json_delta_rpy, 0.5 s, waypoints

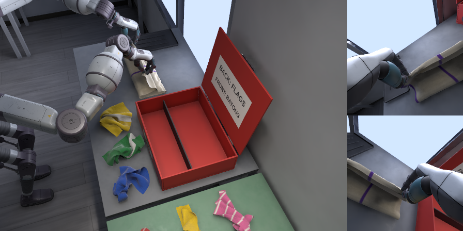R 871 -63 150, 2 0 -100, 100 1 2, 0, tips 21 54 151, 30 69 154, 6 67 152. L 866 203 149, 1 1 -100, -100 0 -1, 0, tips 21 -53 151, 28 -70 154, 6 -66 152. Base. Camera 635 -1239 1254, 20 59 -78, 95 -32 0

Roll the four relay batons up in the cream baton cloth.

{"right": {"position": {"x": -53.4, "y": -0.8, "z": 11.3}, "rotation": {"roll": -0.1, "pitch": 0.3, "yaw": 0.0}, "thumb": {"thumb_x": 3.3, "thumb_y": 21.4, "thumb_z": -9.4}, "index": {"index_x": -1.2, "index_y": -18.7, "index_z": -8.0}, "middle": {"middle_x": -0.4, "middle_y": -3.3, "middle_z": -1.4}}, "left": {"position": {"x": -52.4, "y": 0.4, "z": 10.7}, "rotation": {"roll": 0.0, "pitch": 0.3, "yaw": 0.0}, "thumb": {"thumb_x": 4.1, "thumb_y": -22.6, "thumb_z": -10.0}, "index": {"index_x": 1.1, "index_y": 18.1, "index_z": -7.2}, "middle": {"middle_x": 0.9, "middle_y": 5.0, "middle_z": -2.2}}, "base": {"forward": -0.1, "left": 0.0, "turn_left": 0.0}}
